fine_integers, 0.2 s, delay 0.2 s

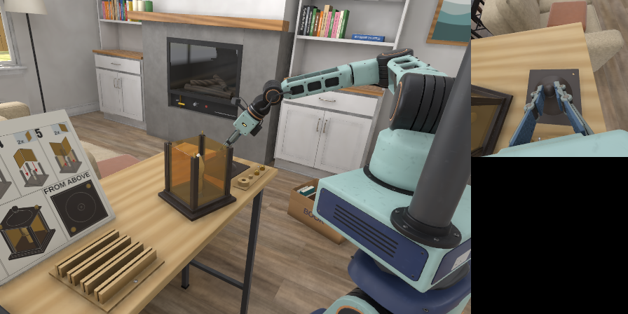R 629 63 872, 44 35 -83, 64 -77 1, 24. Base. Camera -228 571 1277, 77 -51 -39, -52 -85 8
62897,6292,87193,-26636,-9714,-8218,2442,0,0,0

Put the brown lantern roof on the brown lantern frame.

62856,6399,89718,-26635,-9712,-8223,0,-15,14,0
